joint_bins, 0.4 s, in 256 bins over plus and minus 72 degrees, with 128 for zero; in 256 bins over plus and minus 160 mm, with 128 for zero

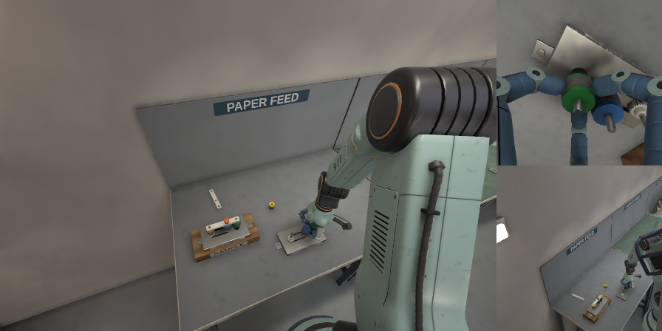R joints 24 26 128 6 21 -124, 339 -157 905, 1 0 -100, -7 100 0, 29, tips 0 -24 131, 19 11 131, -19 11 131. Torso joints 312. Base. Camera 50 187 1571, 71 -20 -67, -27 -96 0

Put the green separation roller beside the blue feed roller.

128 127 128 128 128 128 77 128 124 129 132 131 129 123 131 129 128 128 128 128
